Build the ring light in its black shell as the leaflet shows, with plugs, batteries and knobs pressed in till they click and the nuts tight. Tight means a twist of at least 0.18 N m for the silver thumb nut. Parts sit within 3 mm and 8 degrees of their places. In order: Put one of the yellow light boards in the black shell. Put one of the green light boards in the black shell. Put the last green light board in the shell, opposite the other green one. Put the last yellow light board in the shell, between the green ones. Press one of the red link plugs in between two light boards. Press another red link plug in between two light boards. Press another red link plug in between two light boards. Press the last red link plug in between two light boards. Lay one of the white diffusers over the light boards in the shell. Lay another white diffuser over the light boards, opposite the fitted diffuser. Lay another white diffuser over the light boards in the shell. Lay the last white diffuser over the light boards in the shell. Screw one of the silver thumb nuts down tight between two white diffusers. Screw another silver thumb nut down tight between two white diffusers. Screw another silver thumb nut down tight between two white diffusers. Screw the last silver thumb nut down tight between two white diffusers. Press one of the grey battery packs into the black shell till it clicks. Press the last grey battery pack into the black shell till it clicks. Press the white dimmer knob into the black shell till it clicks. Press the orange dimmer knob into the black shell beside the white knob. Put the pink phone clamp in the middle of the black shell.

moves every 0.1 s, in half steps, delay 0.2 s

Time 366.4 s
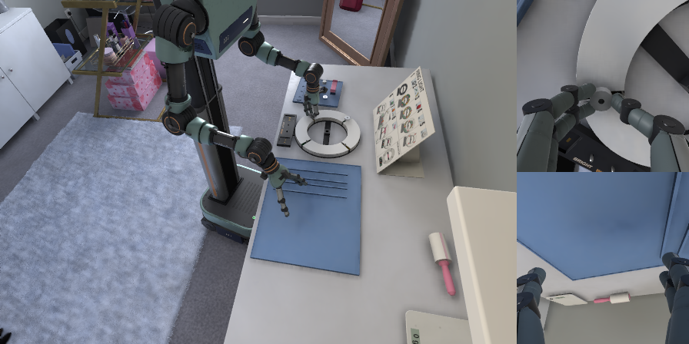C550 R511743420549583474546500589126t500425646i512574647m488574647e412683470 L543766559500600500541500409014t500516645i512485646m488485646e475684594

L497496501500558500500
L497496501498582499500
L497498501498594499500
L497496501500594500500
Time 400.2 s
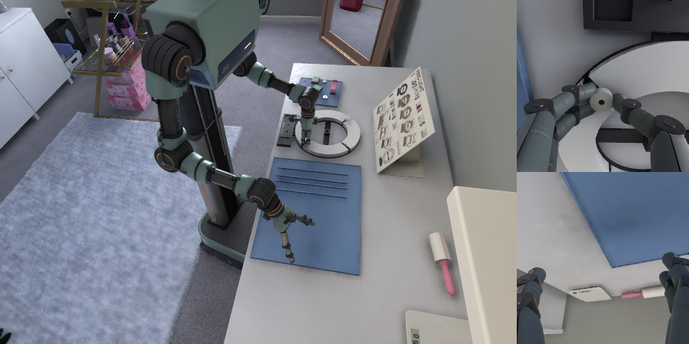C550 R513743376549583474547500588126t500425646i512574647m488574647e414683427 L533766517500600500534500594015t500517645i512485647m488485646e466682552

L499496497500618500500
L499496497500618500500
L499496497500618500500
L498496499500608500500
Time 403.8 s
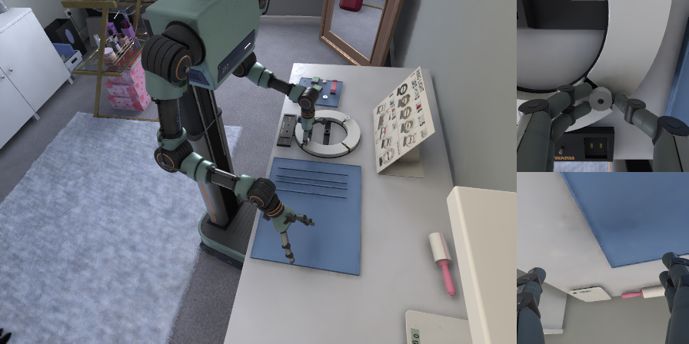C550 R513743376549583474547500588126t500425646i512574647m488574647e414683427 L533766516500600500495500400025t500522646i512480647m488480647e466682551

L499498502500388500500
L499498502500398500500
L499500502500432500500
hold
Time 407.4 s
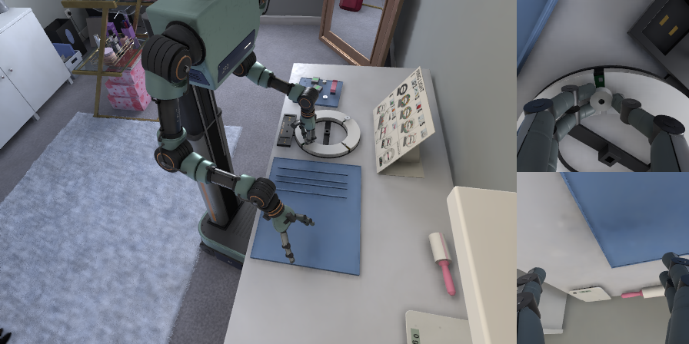C550 R513743376549583474547500588126t500425646i512574647m488574647e414683427 L533766517500600500480500598015t500517645i512484647m488485646e466682552

L498498499500614500500
L499498497502616501500
L498498499502616501500
L498498499500616500500
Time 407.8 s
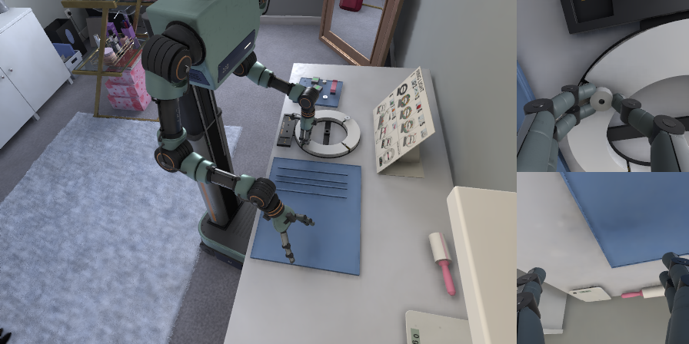C550 R513743376549583474547500588126t500425646i512574647m488574647e414683427 L533766517500600500553500585015t500517645i512484647m488485646e466682552

L498498499500616500500
L498498499500616500500
L498498499500610500500
L498498499500568500500
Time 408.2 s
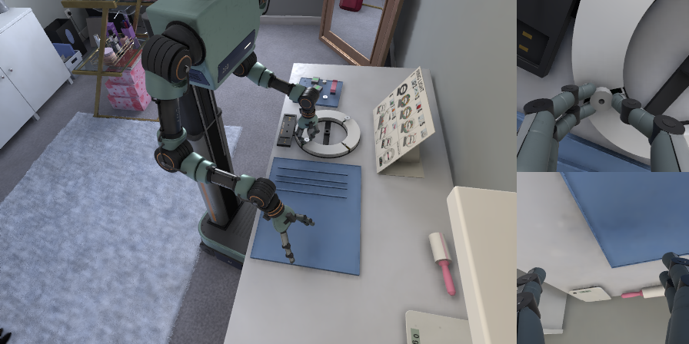C550 R513743376549583474547500588126t500425646i512574647m488574647e414683427 L533766516500600500600500503015t500517645i512484647m488486646e467682552

L498498499500526500500
hold
hold
L497498501500496500500t500490496i500508497m500506497
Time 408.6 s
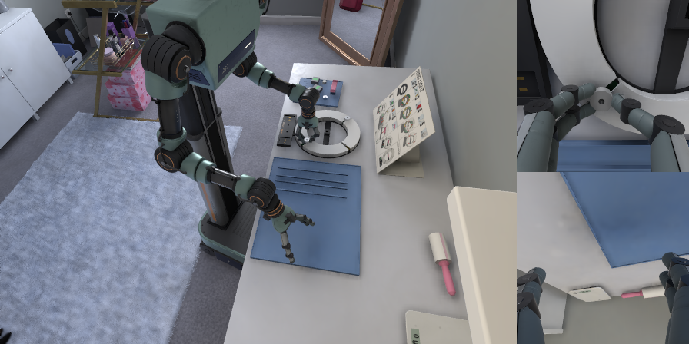C550 R513743376549583474547500588126t500425646i512574647m488574647e414683427 L533766516500600500596500473015t500517645i512484647m488485646e467682551

L497498501500484500500t500497499i500503499m500502499
L497498501500448500500t500501500i500499500m500499500
L497498501500410500500t500502500i500498500m500498500
L499500502500392500500t500503500i500497500m500497500
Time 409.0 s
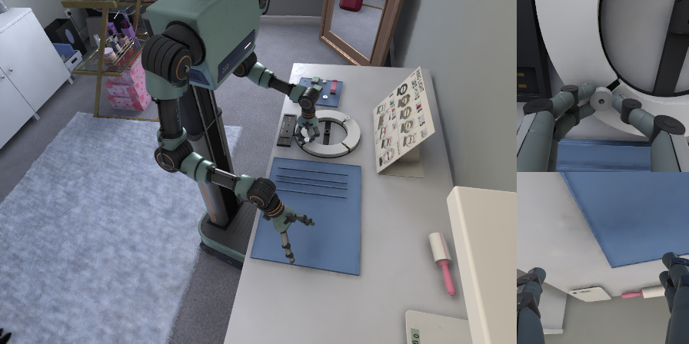C550 R513743376549583474547500588126t500425646i512574647m488574647e414683427 L533766516500600500598500483016t500518646i512484647m488485646e467682551

L499500502500388500500i500497500m500497500
L498498504500388500500
L498498504500388500500i500498500m500498500
L499500502501390498500
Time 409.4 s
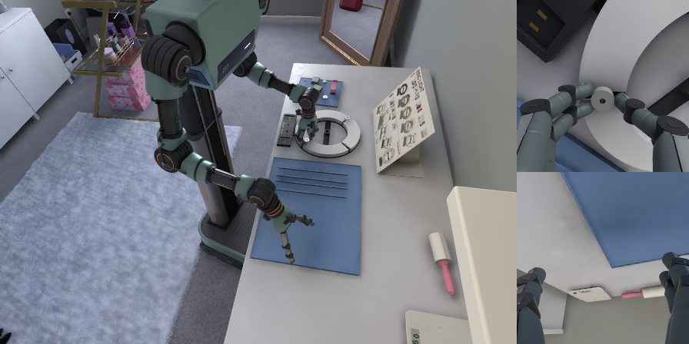C550 R513743376549583474547500588126t500425646i512574647m488574647e414683427 L533766516500600500575500566023t500521646i512480647m488481646e467682552

L497500501501388498500
L497498501500390500500m500499500
L497498501498390499500
L499498502498390499500
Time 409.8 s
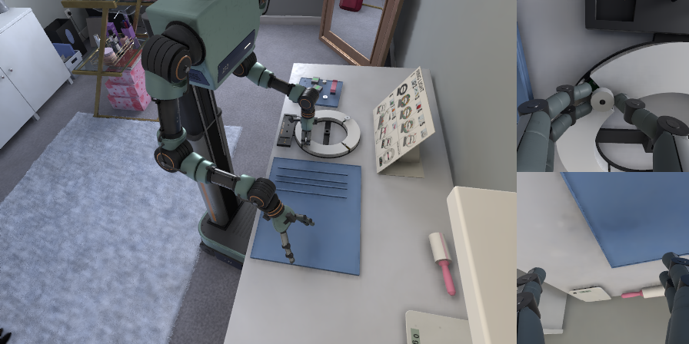C550 R513743376549583474547500588126t500425646i512574647m488574647e414683427 L533766516500600500502500600024t500521646i512479647m488480646e467682552

L497498501500390500500
L498498499500388500500
L498500499500388500500
L498500499500388500500
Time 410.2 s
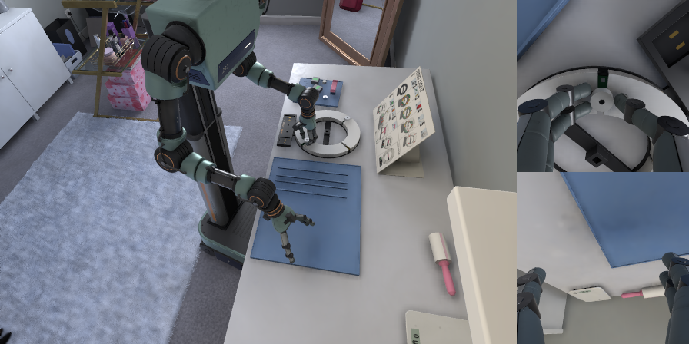C550 R513743376549583474547500588126t500425646i512574647m488574647e414683427 L533766516500600500428500570025t500521646i512479647m488480646e466682552

L498498499500388500500
L499498502498388499500
L499498502498390499500
L500498500500390500500
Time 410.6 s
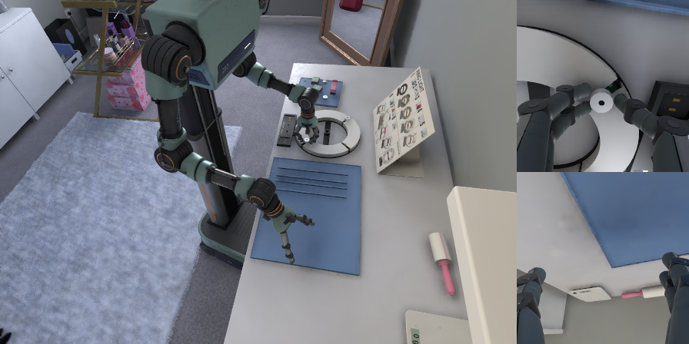C550 R513743376549583474547500588126t500425646i512574647m488574647e414683427 L533766516500600500400500503025t500521646i512479647m488480646e466682551

L498498499500388500500
L498500499500390500500
L500500500500388500500
L502498501500390500500
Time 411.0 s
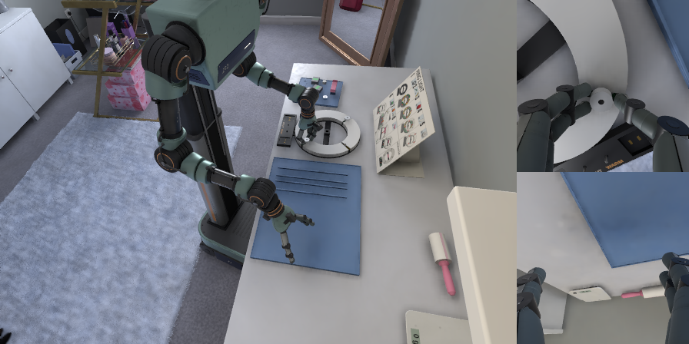C550 R513743376549583474547500588126t500425646i512574647m488574647e414683427 L533766516500600500437500422025t500521646i512479647m488480646e466682551

L499498502500390500500
L500498500500390500500
L500500500500396500500
L499500502500436500500
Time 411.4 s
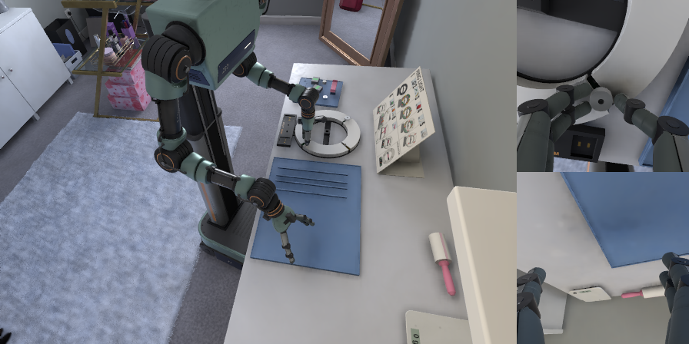C550 R513743376549583474547500588126t500425646i512574647m488574647e414683427 L533766516500600500505500400025t500521646i512479647m488480646e467682551

L499498502
L499498502500496500500
hold
hold
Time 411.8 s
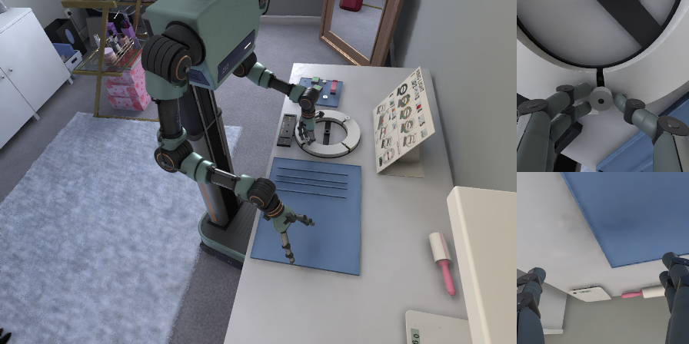C550 R513743376549583474547500588126t500425646i512574647m488574647e414683427 L533766516500600500542500409025t500521646i512479647m488480646e467682551

Lt500495500i500505500m500504500
Lt500494500i500506500m500505500
Li500506499
Lt500499499m500501500
Lt500489496i500509497m500507498
Lt500479490i500516494m500515494
L500498500500502500500t500475488i500519492m500518492
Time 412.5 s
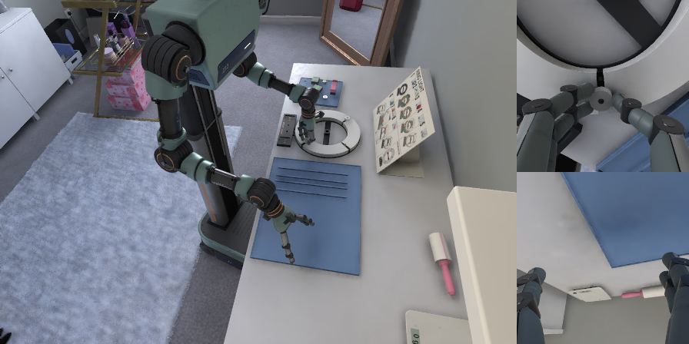C550 R513743376549583474547500588126t500425646i512574647m488574647e414683427 L533766516500600500542500409018t500518646i512483647m488482647e467682551

L499498502501514498500t500481491i500515494m500513495
L497498501501530498500m500513495
L497498501500558500500t500481491
L497498501499582502500t500479490i500516493m500515494
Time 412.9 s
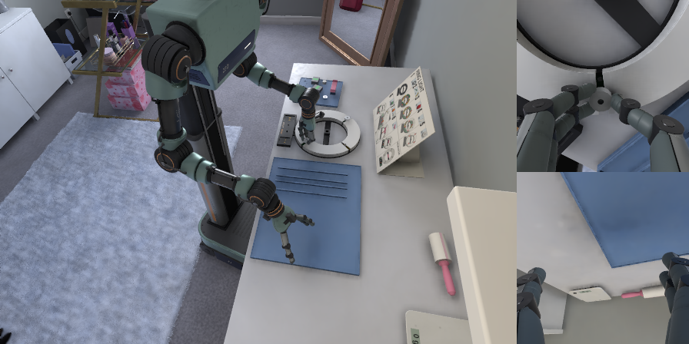C550 R513743376549583474547500588126t500425646i512574647m488574647e414683427 L533766516500600500535500407014t500516645i512484647m488484646e466682551

L497498501500592500500i500517493
L497498501500594500500
L497498501500594500500t500478489m500516493
L499498502500596500500i500518492
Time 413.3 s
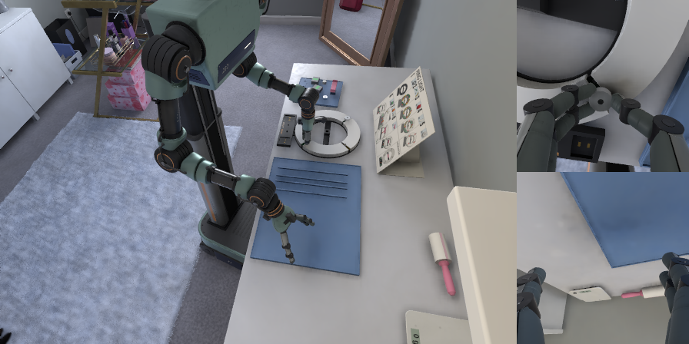C550 R513743376549583474547500588126t500425646i512574647m488574647e414683427 L533766516500600501476501403014t500516645i512484647m488484646e466682551

L499496502498596499500t500477489
L499496502500594500500t500477488i500519492m500517493
L499498502500596500500t500476488
L500498500500598500500
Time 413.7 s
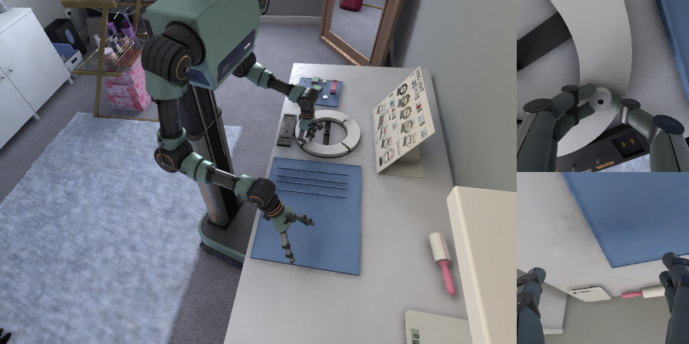C550 R513743376549583474547500588126t500425646i512574647m488574647e414683427 L532766516500600500419500442014t500516645i512485646m488485646e466682551

L500496500500596500500t500475487i500521491m500519492
L500496500500594500500
L500498500500596500500
L500496500500596500500
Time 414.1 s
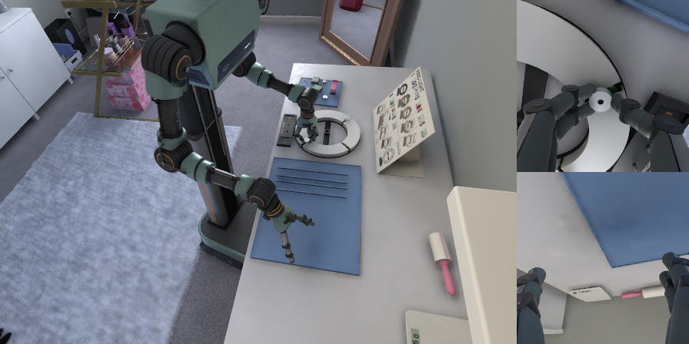C550 R513743376549583474547500588126t500425646i512574647m488574647e414683427 L532766516500600500400500509014t500516645i512485646m488485646e466682552

L500496500500596500500
L501496498500596500500
L501496498500596500500
L499496497500592500500
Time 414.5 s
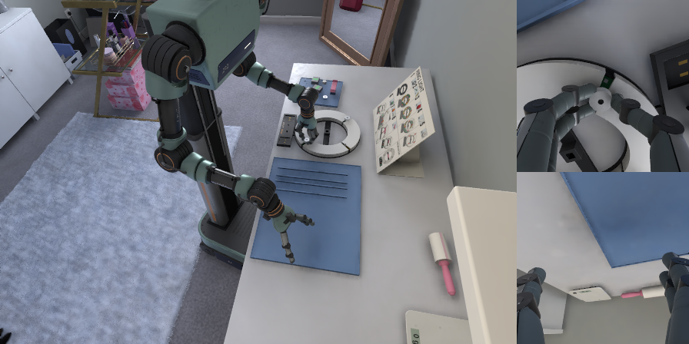C550 R513743376549583474547500588126t500425646i512574647m488574647e414683427 L533766517501600500431500573014t500516645i512485646m488485646e466682552

L499496497500574500500
L499496497500554500500
L499496497500548500500
L499496497500546500500
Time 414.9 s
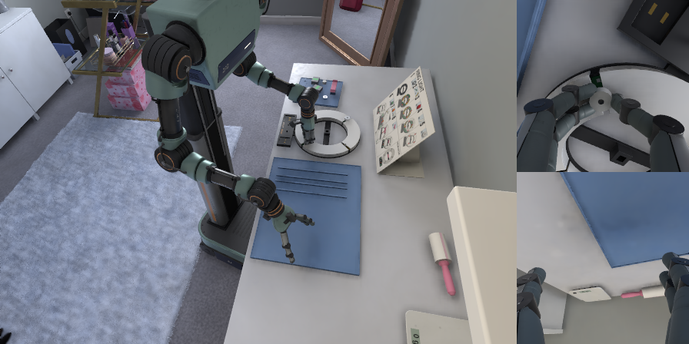C550 R513743376549583474547500588126t500425646i512574647m488574647e414683427 L533766517501600500481500598014t500516645i512485646m488485646e466682552

L499496497500546500500
L497496496500546500500
L496496498500546500500
L496496498500544500500
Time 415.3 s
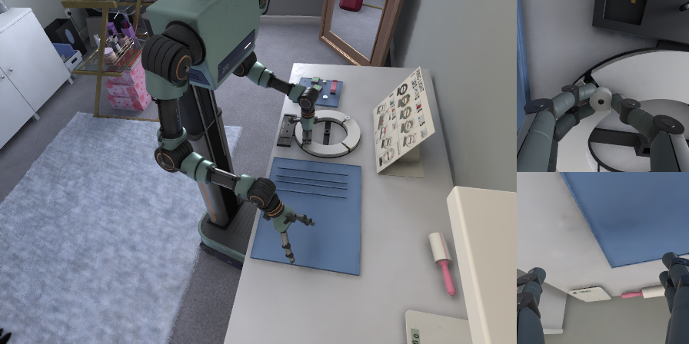C550 R513743376549583474547500588126t500425646i512574647m488574647e414683427 L533766517500600500520500598014t500516645i512485646m488485646e467682552

L496496498500544500500
L496496498500546500500
L496496498500546500500
L496496498500544500500
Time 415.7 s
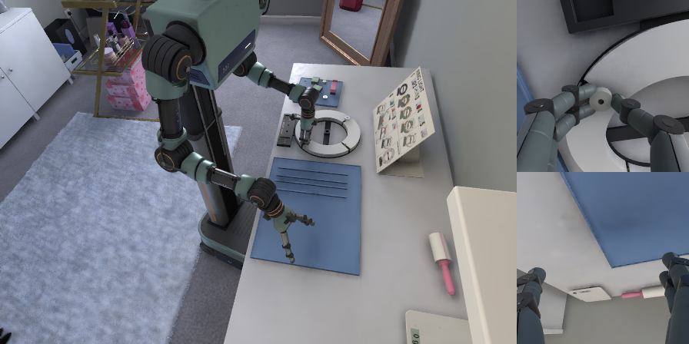C550 R513743376549583474547500588126t500425646i512574647m488574647e414683427 L533766517500600500547500588014t500516645i512485646m488485646e466682552

L496496498500532500500
L496496498500522500500
L496496498500518500500
L496496498500516500500
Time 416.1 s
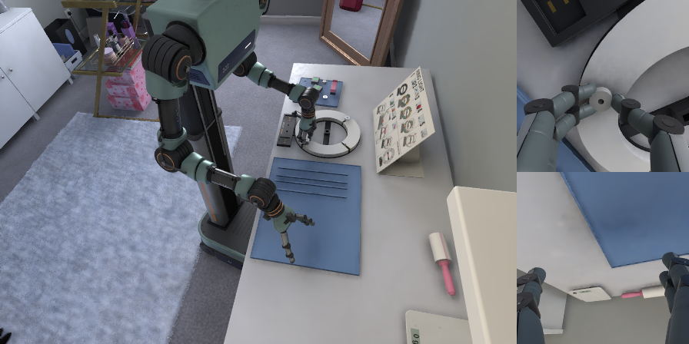C550 R513743376549583474547500588126t500425646i512574647m488574647e414683427 L533766517501600500572500569014t500516645i512485647m488485646e467682552

L497498501500496500500
hold
hold
hold
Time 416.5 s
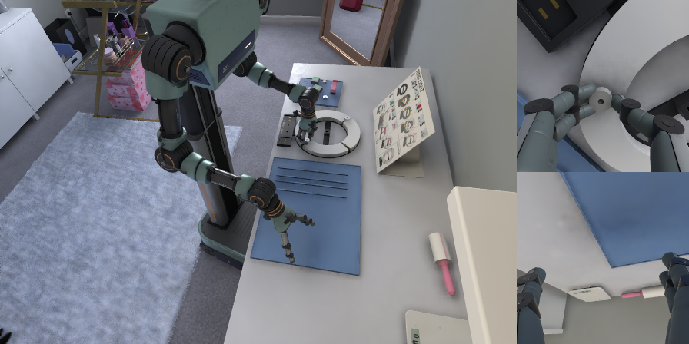C550 R513743376549583474547500588126t500425646i512574647m488574647e414683427 L533766517500600500574500567014t500516645i512485647m488485646e467682552

hold
Lt500481491i500515494m500513495
Lt500494498i500504499m500504499
Lt500501500i500499500m500499500
Lt500502500i500498500m500498500
Lt500503500i500497500m500497500
Lt500503500i500495500m500496500
Lt500505500i500494500m500494500
Li500496500
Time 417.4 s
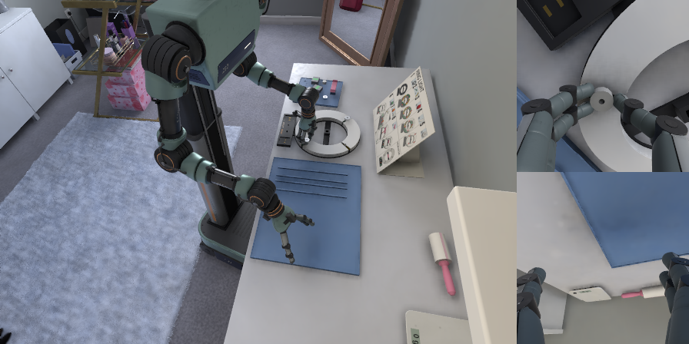C550 R513743376549583474547500588126t500425646i512574647m488574647e414683427 L533766516500600500574500567022t500520646i512481647m488482646e467682552

Lt500502500
hold
L500496500
L500490500
L499478502
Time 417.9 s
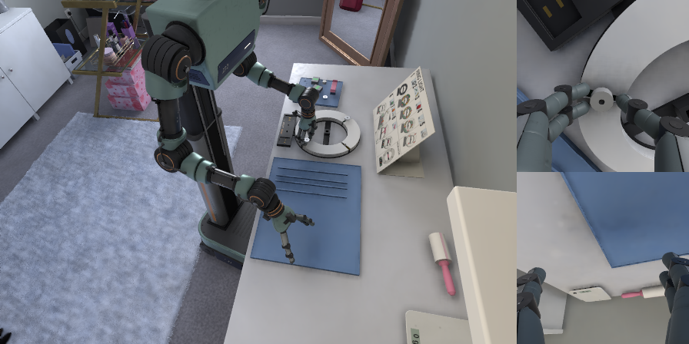C550 R513743376549583474547500588126t500425646i512574647m488574647e414683427 L533766516500600500574500567030t500524646i512477647m488477646e467682552

L499458506500498500500
L504444518500492500500
L514450551500476500500
L525462584500460500500
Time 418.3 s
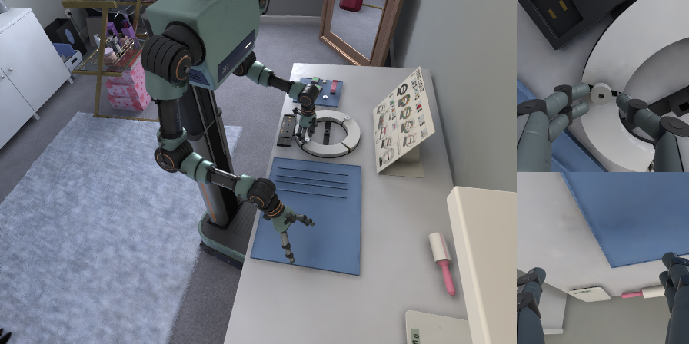C550 R513743376549583474547500588126t500425646i512574647m488574647e414683427 L533761517501600500574499568030t500524646i512477647m488477646e466681553

L533482608500448500500
L537494617498442499500
L538498620497436501500
L536498619499430502500
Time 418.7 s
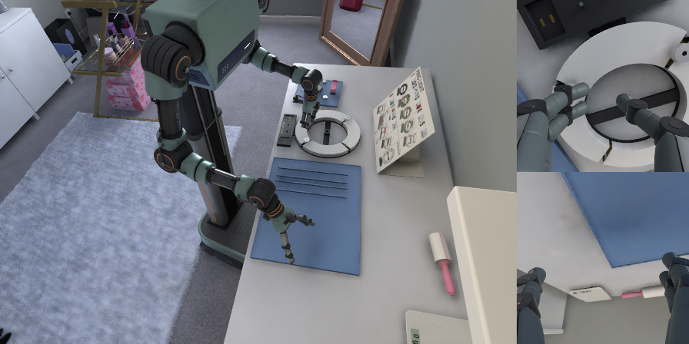C550 R513743376549583474547500588126t500425646i512574647m488574647e414683427 L539753536501600501548499587030t500524646i512477647m488477646e476673581

L536498619500424500500
L536498619500420500500
L537498617500412500500
L536498619500404500500
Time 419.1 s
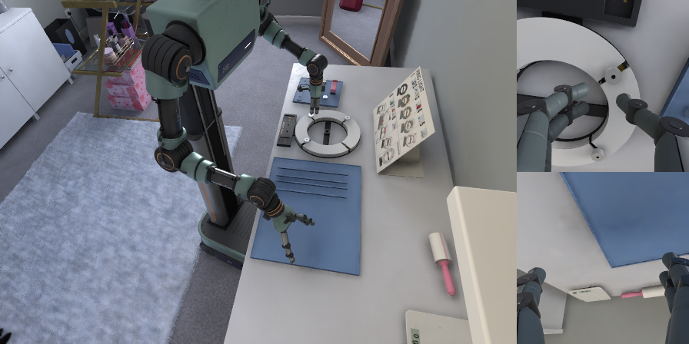C550 R513743376549583474547500588126t500425646i512574647m488574647e414683427 L547753561500600500498500600030t500524646i512477647m488477646e491655602

L533498611500400500500
L531500603501402498500
L525508584501416498500
L516518559500438500500
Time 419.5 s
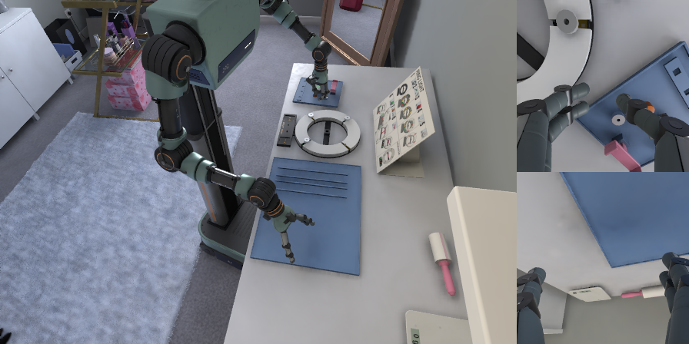C550 R513743376549583474547500588126t500425646i512574647m488574647e414683427 L556753587500600500432500573030t500524646i512477647m488477646e501642609

L507528529500468500500
L500528509501490498500
L496516498
hold
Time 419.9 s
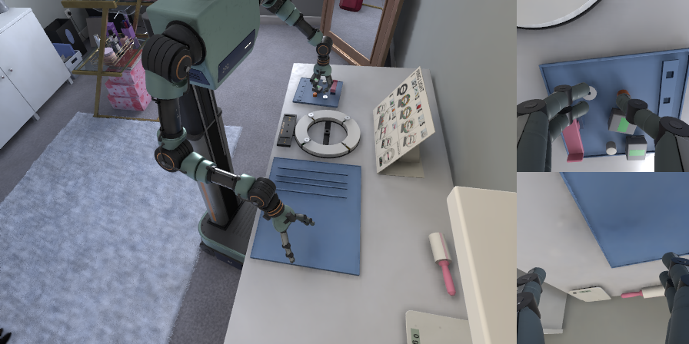C550 R513743376549583474547500588126t500425646i512574647m488574647e414683427 L559758597500600499410500543030t500524646i512477647m488477646e500647606

hold
L498498499
hold
hold
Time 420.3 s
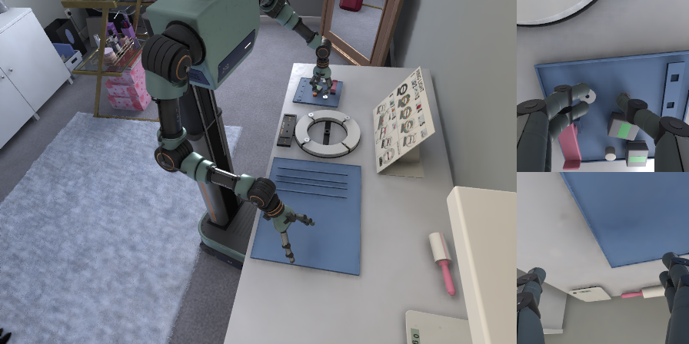C550 R513743376549583474547500588126t500425646i512574647m488574647e414683427 L559760597500600500410500543030t500524646i512477647m488477646e500648606

hold
L497498496
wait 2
L498494499t500501500
L498482499t500503500i500497500m500497501
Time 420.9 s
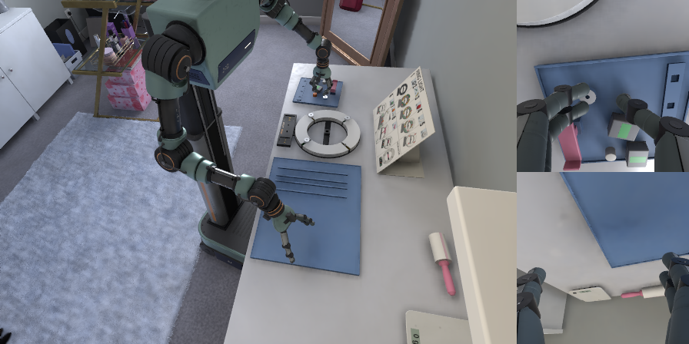C550 R513743376549583474547500588126t500425646i512574647m488574647e414683427 L559760597500600500410500543030t500524646i512477647m488477646e500648606

L497470501500496500500
L499468502500478500500m500498500
L503472499500456500500
L507482499500428500500
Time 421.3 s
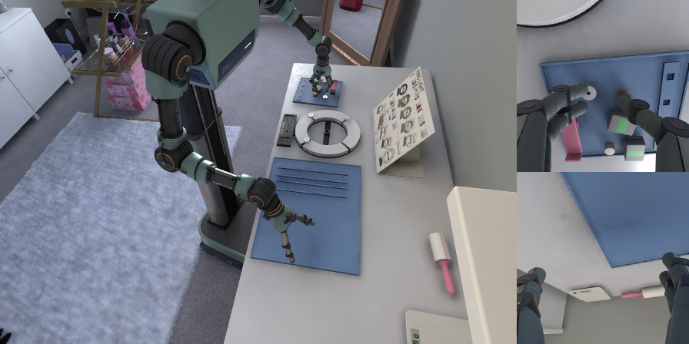C550 R513743376549583474547500588126t500425646i512574647m488574647e414683427 L559755597500600500407500537035t500526646i512475647m488474647e502642609

L510492503500408500500
L512498502500400500500
L511498501500396500500
L509498500500396500500
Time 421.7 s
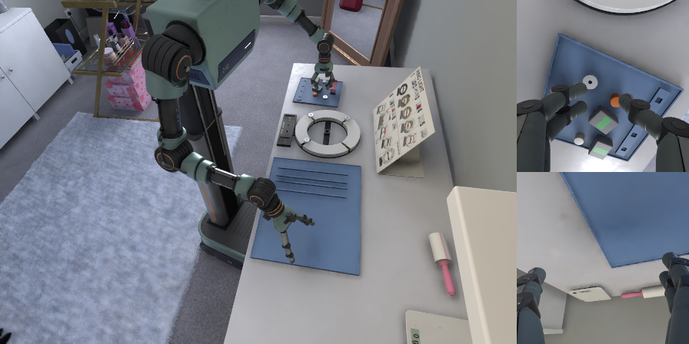C550 R513743376549583474547500588126t500425646i512574647m488574647e414683427 L561753597500600500403500476035t500527646i512474647m488474647e503641609

L508498502500398500500
L510498503500396500500
L511498501500398500500
L509498500500412500500
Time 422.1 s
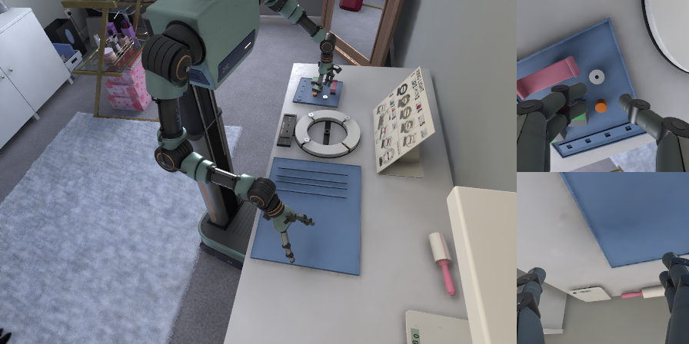C550 R513743376549583474547500588126t500425646i512574647m488574647e414683427 L564753598500600500448500414035t500527646i512474647m488474647e504643608

L506498501501428498500
L504498502501448498500
L502496501500466500500
L501496498500482500500
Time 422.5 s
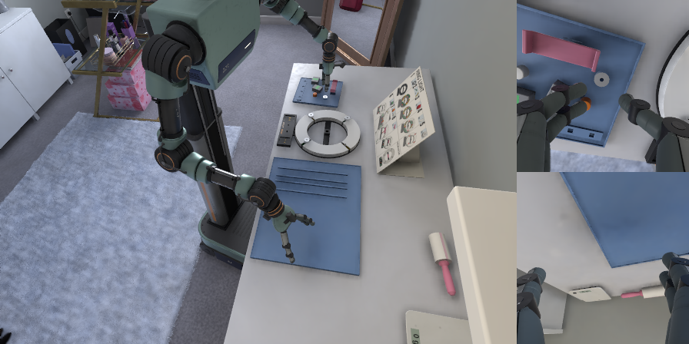C550 R513743376549583474547500588126t500425646i512574647m488574647e414683427 L566753598500600500500500400035t500527646i512474647m488474647e505644607

hold
hold
hold
L497508501
L497518501
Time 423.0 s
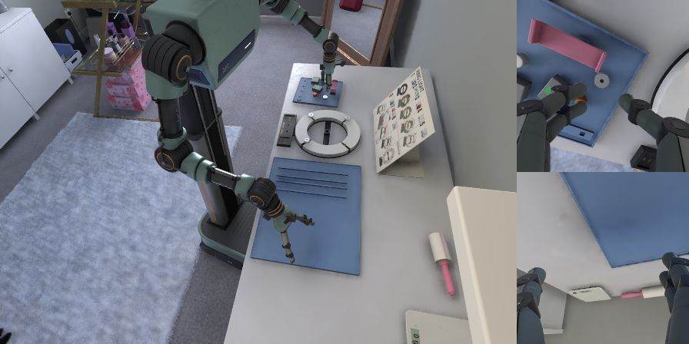C550 R513743376549583474547500588126t500425646i512574647m488574647e414683427 L566753598500600500508500400035t500527646i512474647m488474647e505644607

L496528498
L496536498
L496542498
L498544499
